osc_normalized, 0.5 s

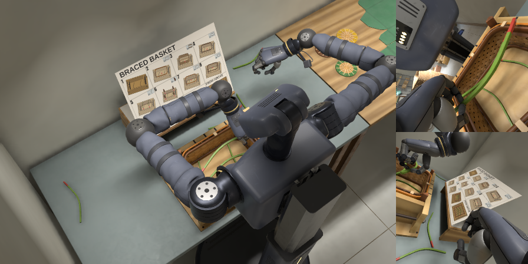R 440 -315 962, 13 28 -95, 40 86 31, 9, tips 17 30 107, 18 64 108, 7 44 74, -10 40 66, -21 39 60. L 274 -85 935, 0 -29 -96, 99 -16 5, 0, tips 17 -36 106, 19 -54 108, 7 -45 62, -10 -42 56, -21 -38 54. Base. Camera -335 554 2410, 42 -30 -86, -59 -81 0

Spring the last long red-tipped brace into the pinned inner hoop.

[0.000, 0.000, 0.000, 0.000, 0.000, 0.000, 0.83, 0.000, 0.000, 0.000, 0.000, 0.000, 0.000, 0.000, 0.000, 0.000, 0.000, 0.000, 0.000, 0.000, 0.000, 0.000, 0.017, -0.090, -0.118, -0.006, 0.001, -0.110, 1.00, 0.000, 0.000, 0.000, 0.000, 0.000, 0.000, 0.000, 0.000, 0.000, 0.000, 0.000, 0.000, 0.000, 0.000, 0.000, 0.000, 0.000, 0.000]
